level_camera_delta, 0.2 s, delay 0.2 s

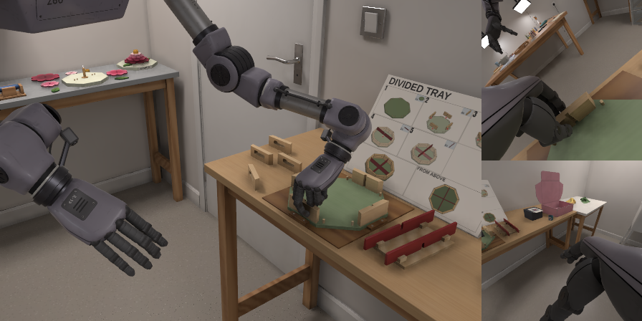R -185 430 615, 28 86 42, 82 0 -57, 96, tips 15 -12 123, 26 105 124, 5 106 125, -16 106 122, -40 102 103. L 154 574 922, -2 100 -3, 86 3 50, 12, tips 15 -32 124, 22 -60 125, 5 -58 125, -12 -43 56, -28 -40 51. Base. Camera 610, -1 43 90, 100 1 0

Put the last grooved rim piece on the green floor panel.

R500500500t500500500i500500500r500500500 L500480504500500500521t500510500i501490500m500487500r500503507l500501504
